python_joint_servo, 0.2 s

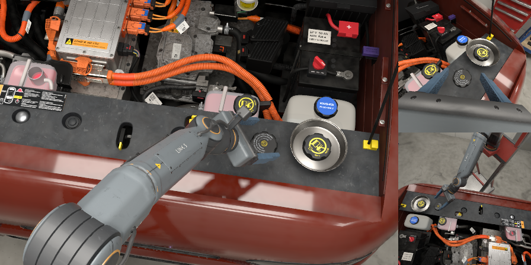R joints -22 41 95 -73 22 -83, 794 203 72, 66 -12 -75, -18 -98 0, 98. Torso joints 665. Camera 405 -62 1201, 22 31 -93, 81 -59 -1
arm.servo_j([-0.386, 0.716, 1.662, -1.273, 0.386, -1.449])
arm.gripper.move(0.098)
torso.move(0.665)

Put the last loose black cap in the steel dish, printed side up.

arm.servo_j([-0.383, 0.772, 1.631, -1.338, 0.376, -1.381])
